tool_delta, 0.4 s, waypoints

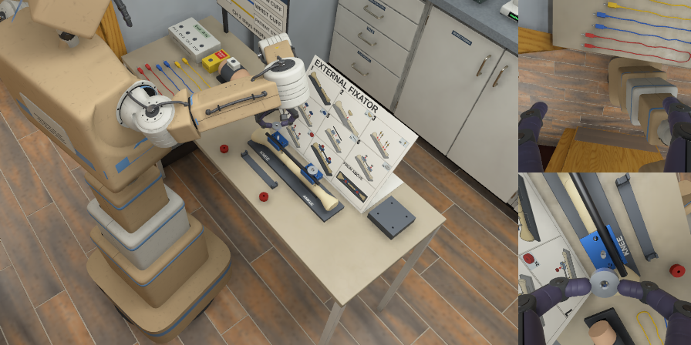R 52 1075 929, 0 100 0, -99 0 -16, 25, tips 0 -22 129, 0 20 130. L -466 888 1247, 0 100 0, 76 0 -65, 126, tips 0 75 146, 0 -74 147. Base. Camera 1215, 0 82 57, 100 0 0

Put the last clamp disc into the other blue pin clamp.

R506495499500501500486t500503499i500497499 L500499500 B500500500
